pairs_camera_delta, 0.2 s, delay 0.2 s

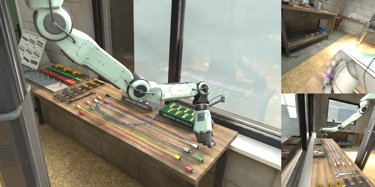R 327 238 1152, 31 90 29, -39 40 -83, 2, tips 22 39 128, 25 67 131, 8 53 79, -14 50 71. Base. Camera 742, 0 -90 -44

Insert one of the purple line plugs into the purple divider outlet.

position x=+0 y=-12 z=-3 rotation rx=-1.2 ry=-4.5 rz=-1.4 grip=-2 thumb thumb_x=+1 thumb_y=+8 thumb_z=-3 index index_x=+2 index_y=-8 index_z=-5 middle middle_x=+0 middle_y=+0 middle_z=+0 ring ring_x=+0 ring_y=+1 ring_z=-1 | base forward=+0 left=+0 turn_left=+0.0
